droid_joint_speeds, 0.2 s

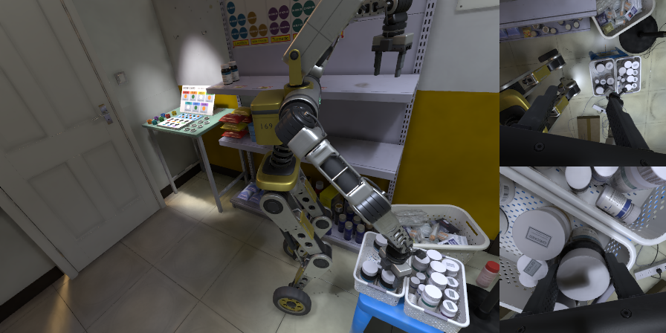R joints 48 20 -117 47 81 -34 15, 387 -218 513, 0 0 -100, 44 -90 0, 57. L joints 153 33 -118 104 -39 92 109, 340 134 1203, 0 0 -100, 78 -63 0, 64. Torso joints 407. Base. Camera 138 -852 1448, -31 79 -53, 95 27 -15

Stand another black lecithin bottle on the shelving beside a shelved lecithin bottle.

[0.62, 0.45, -0.39, 1.20, -0.40, -0.15, 0.87, 0.57, 0.00, 0.00, 0.00, 0.00, 0.00, 0.01, 0.00, 0.42, -0.002, 0.000, 0.000, 0.00]
